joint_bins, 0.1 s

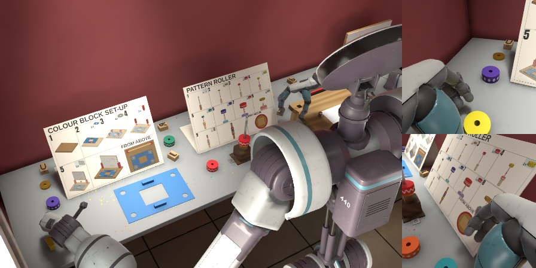R joints 57 58 -68 82 115 -53 -35, 639 -307 115, -29 30 -91, 70 71 1, 68, tips 21 14 153, 34 102 155, 9 102 155. L joints -10 36 37 89 50 -53 20, 457 752 51, 30 -30 -91, -70 -71 0, 68, tips 22 -14 153, 33 -102 154, 9 -102 154. Torso joints 568. Base. Camera -611 717 1467, 65 -30 -70, -40 -92 2

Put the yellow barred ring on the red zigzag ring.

128 128 128 128 128 128 128 145 128 128 128 128 128 128 128 128 128 129 127 126 126 127 130 127 129 128 126 128 128 130 128 128 130 128 128 128 128 128
